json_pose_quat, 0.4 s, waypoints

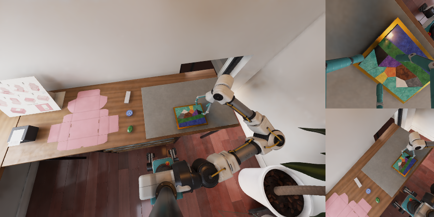R 462 -374 958, -2 8 -100, -24 97 8, 78, tips 0 -46 199, 39 22 199, -39 23 199. Base. Camera 175 -20 1725, 40 -6 -92, -17 -99 -1
{"arm": {"position": [0.462, -0.374, 0.958], "rotation": [0.003, 0.120, -0.992, -0.041], "gripper": 0.078, "thumb": [0.000, -0.046, 0.199], "index": [0.039, 0.022, 0.199], "middle": [-0.039, 0.023, 0.199]}, "base": [0.000, 0.000, 0.000]}

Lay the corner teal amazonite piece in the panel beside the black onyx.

{"arm": {"position": [0.412, -0.367, 1.019], "rotation": [0.000, 0.120, -0.993, -0.004], "gripper": 0.080, "thumb": [0.000, -0.047, 0.199], "index": [0.040, 0.023, 0.199], "middle": [-0.040, 0.023, 0.199]}}
